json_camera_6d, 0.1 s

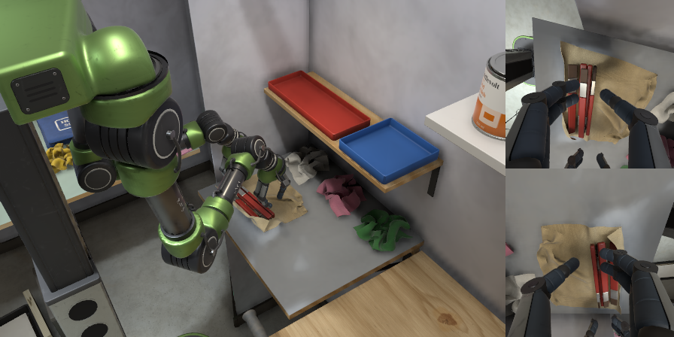R 63 91 1471, 7 76 64, -81 42 -40, 29, tips 0 -24 145, 12 23 147, -12 23 146. L -47 19 1570, 7 76 65, 80 -43 42, 30, tips 0 24 146, 12 -23 147, -12 -23 146. Base. Camera 1997, -7 -76 -64
{"right": {"position": [0.063, 0.091, 1.471], "rotation": [0.575, 0.495, -0.651, -0.815, 0.415, -0.404], "gripper": 0.029, "thumb": [0.000, -0.024, 0.145], "index": [0.012, 0.023, 0.147], "middle": [-0.012, 0.023, 0.146]}, "left": {"position": [-0.047, 0.019, 1.570], "rotation": [-0.593, -0.490, 0.639, 0.802, -0.427, 0.418], "gripper": 0.030, "thumb": [0.000, 0.024, 0.146], "index": [0.012, -0.023, 0.147], "middle": [-0.012, -0.023, 0.146]}, "base": [0.000, 0.000, 0.000]}

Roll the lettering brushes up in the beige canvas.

{"right": {"position": [0.035, 0.107, 1.466], "rotation": [0.596, 0.484, -0.641, -0.800, 0.428, -0.421], "gripper": 0.030, "thumb": [0.000, -0.024, 0.145], "index": [0.012, 0.022, 0.147], "middle": [-0.012, 0.023, 0.146]}, "left": {"position": [-0.078, 0.038, 1.562], "rotation": [-0.600, -0.482, 0.638, 0.797, -0.425, 0.428], "gripper": 0.030, "thumb": [0.000, 0.024, 0.146], "index": [0.012, -0.024, 0.146], "middle": [-0.012, -0.024, 0.146]}, "base": [0.000, 0.000, 0.000]}
